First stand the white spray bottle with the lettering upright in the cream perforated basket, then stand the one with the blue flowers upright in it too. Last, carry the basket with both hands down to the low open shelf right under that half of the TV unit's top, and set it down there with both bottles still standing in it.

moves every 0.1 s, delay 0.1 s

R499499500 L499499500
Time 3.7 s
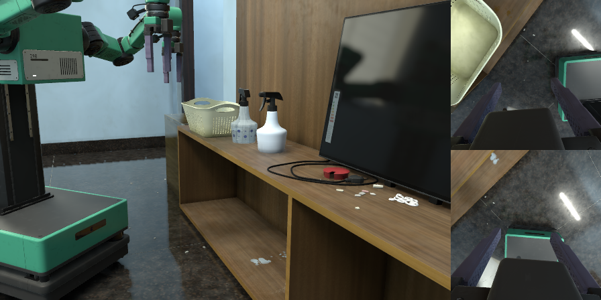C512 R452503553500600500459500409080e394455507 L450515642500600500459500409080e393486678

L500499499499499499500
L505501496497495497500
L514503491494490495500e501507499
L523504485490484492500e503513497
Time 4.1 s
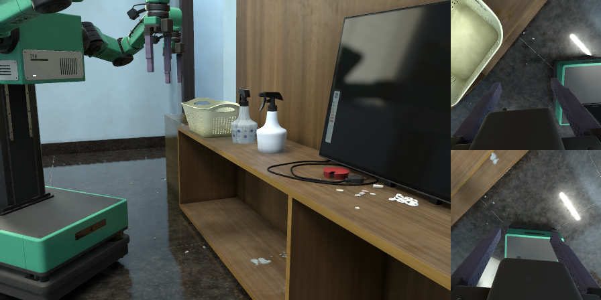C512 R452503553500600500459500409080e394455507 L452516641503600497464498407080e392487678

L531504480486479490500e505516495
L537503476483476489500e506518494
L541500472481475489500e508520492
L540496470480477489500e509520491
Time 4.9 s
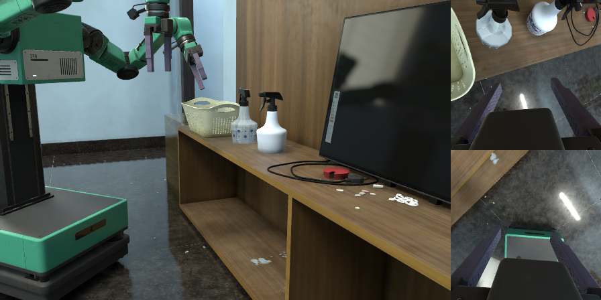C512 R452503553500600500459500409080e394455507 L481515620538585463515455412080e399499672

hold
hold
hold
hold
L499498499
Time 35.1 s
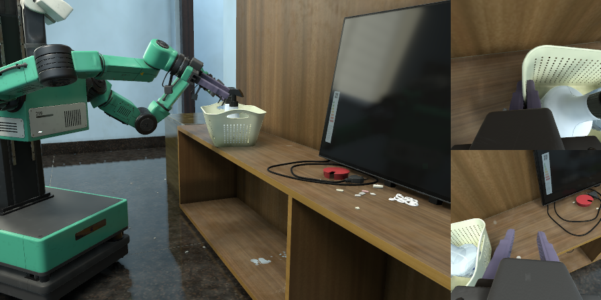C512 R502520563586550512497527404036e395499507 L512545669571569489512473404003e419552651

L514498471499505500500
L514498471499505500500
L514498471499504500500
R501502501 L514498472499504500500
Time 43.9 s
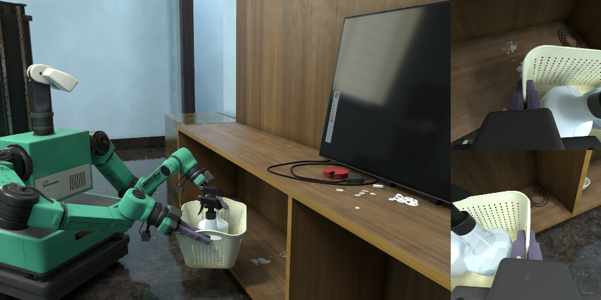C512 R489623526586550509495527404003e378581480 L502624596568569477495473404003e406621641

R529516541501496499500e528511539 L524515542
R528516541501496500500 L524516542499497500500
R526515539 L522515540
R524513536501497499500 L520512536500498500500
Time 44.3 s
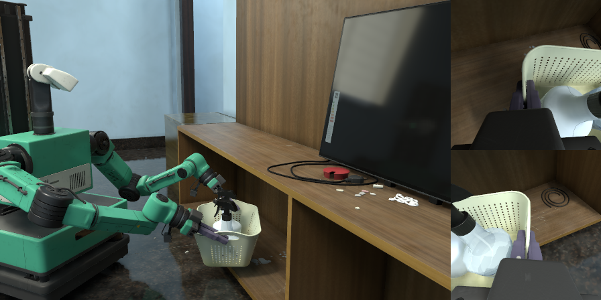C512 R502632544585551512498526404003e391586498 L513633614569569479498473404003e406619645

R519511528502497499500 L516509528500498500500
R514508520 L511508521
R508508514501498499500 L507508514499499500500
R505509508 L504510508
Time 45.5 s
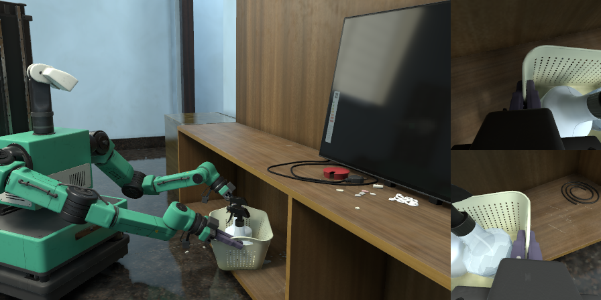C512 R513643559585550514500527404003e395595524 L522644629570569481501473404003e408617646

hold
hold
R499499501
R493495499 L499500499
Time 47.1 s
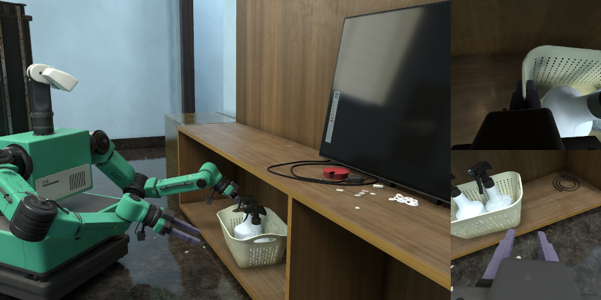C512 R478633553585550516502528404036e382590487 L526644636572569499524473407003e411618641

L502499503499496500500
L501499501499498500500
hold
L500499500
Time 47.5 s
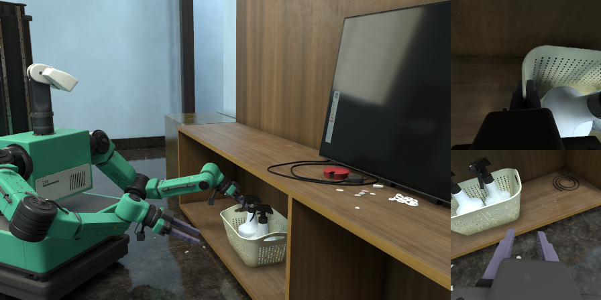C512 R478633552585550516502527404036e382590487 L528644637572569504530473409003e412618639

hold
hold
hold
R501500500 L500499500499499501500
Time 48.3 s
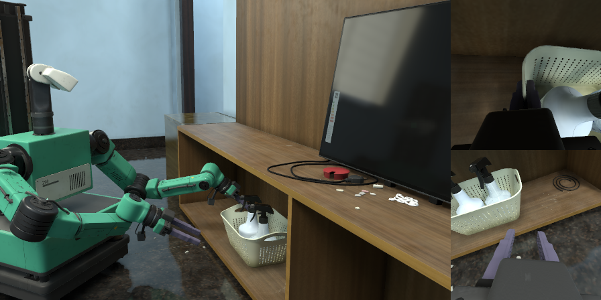C512 R479633553585550516502527404036e382591488 L528644637572569504531473409003e413618639

L500500500499500500523
hold
hold
hold
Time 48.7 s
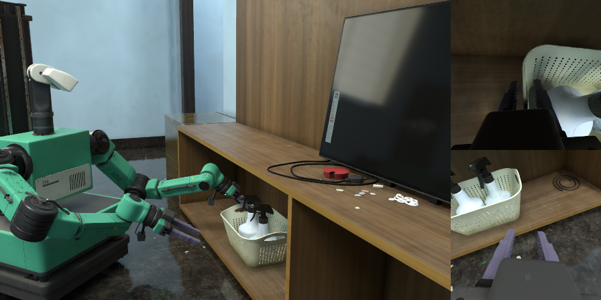C512 R479633553585550516502527404036e382591488 L528644637572569503531472409026e412618639

L497495500
L491489499
L483483499
L476476499
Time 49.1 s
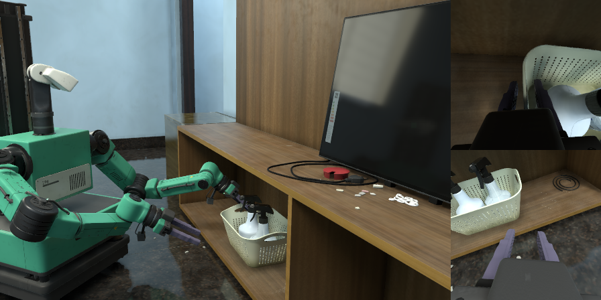C512 R479633553585550516502527404036e382591488 L526642637572569503531472409026e411618640

L470475498e482505512
L464477498
L460483498
L459491498
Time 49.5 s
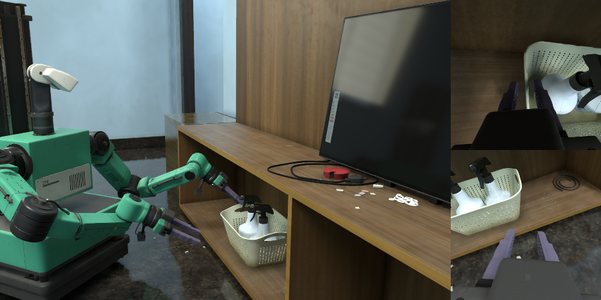C512 R479633553585550516502527404036e382591488 L513633637573569503531472409026e403621644

L463496498
L472498499
L483498499
L492499499
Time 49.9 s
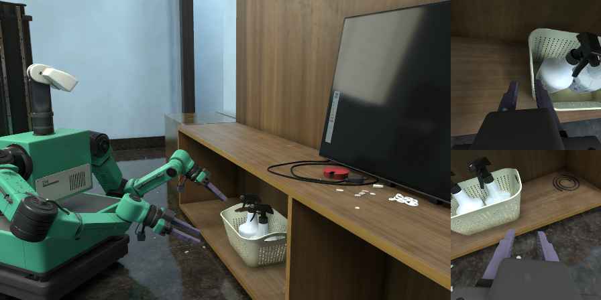C512 R479633553585550516502527404036e382591488 L498630636573569503531472409026e391624645

hold
hold
hold
hold
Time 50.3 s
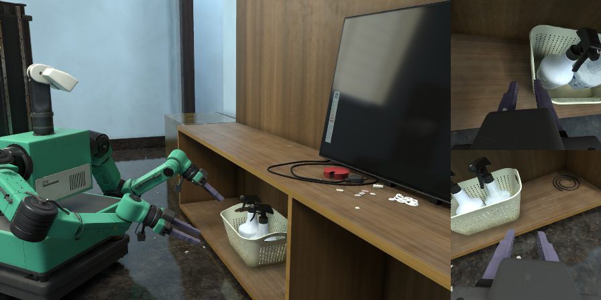C512 R479633553585550516502527404036e382591488 L496630636572569503531472409026e390625645

hold
hold
hold
hold
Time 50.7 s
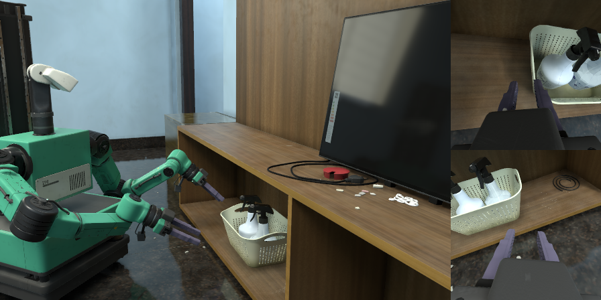C512 R479633553585550516502527404036e382591488 L496630636572569503531472409026e390625645

hold
hold
hold
hold
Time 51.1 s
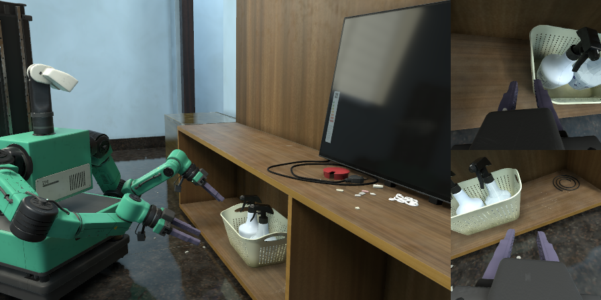C512 R479633553585550516502527404036e382591488 L496630636572569503531472409026e390625645

done
